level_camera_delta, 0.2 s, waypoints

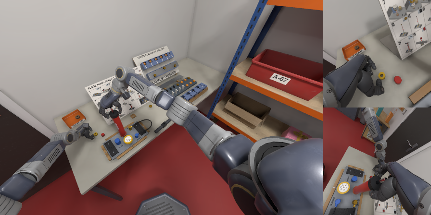R -259 502 411, 0 100 0, -91 0 -41, 49, tips 15 15 125, 23 79 126, 6 79 126, -10 40 66, -21 39 60. L -461 717 413, 29 94 18, 53 0 -84, 20, tips 17 -22 106, 17 -71 107, 7 -43 74, -10 -40 66, -21 -39 60. Base. Camera 1499, 0 74 67, 100 0 0

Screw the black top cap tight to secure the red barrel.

R501500500500501500499t501500500i501501500m500500500l500500500 L501500500500500500499t500499500i500500500m500500500r500500499l500500500 B500500500
